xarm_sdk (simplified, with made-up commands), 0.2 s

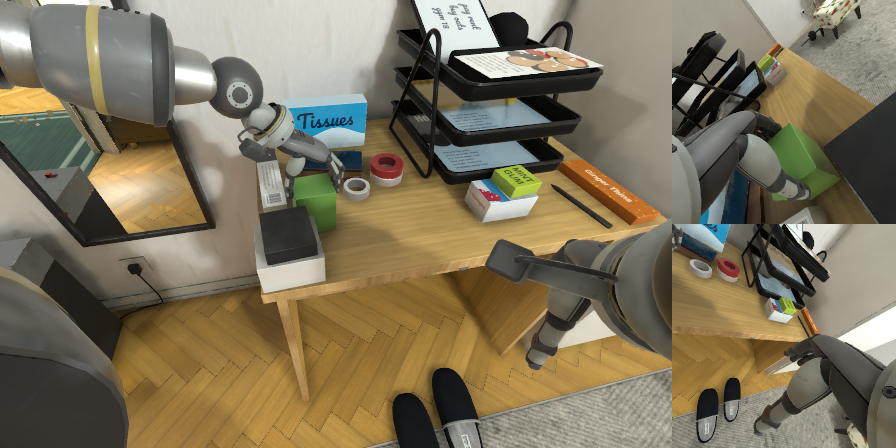R 577 -44 896, 0 0 -100, 100 0 0, 81, tips 13 -10 103, 18 89 104, 3 90 105, -11 90 102, -24 88 86. L 677 303 822, -2 2 -100, -76 65 3, 71, tips 13 2 105, 18 -80 105, 3 -83 105, -10 -83 102, -24 -83 88. Camera 353 44 1155, 59 38 -71, 55 -84 0
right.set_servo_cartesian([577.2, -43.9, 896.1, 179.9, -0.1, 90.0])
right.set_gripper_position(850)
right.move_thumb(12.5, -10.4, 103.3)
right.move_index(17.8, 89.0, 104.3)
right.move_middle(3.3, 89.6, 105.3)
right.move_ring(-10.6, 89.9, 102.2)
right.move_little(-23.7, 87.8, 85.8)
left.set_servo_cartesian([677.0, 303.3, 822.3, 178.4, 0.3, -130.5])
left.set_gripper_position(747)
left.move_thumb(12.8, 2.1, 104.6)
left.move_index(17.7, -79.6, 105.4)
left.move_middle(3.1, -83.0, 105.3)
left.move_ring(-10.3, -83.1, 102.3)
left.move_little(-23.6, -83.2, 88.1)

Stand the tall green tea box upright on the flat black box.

right.set_servo_cartesian([577.2, -43.7, 895.9, 179.9, -0.1, 90.0])
left.set_servo_cartesian([677.1, 303.3, 822.4, 178.4, 0.3, -130.5])
left.set_gripper_position(631)
left.move_thumb(12.8, -2.6, 104.6)
left.move_index(17.7, -76.8, 105.4)
left.move_middle(3.1, -78.0, 105.3)
left.move_ring(-10.3, -75.1, 102.3)
left.move_little(-23.6, -78.3, 90.6)
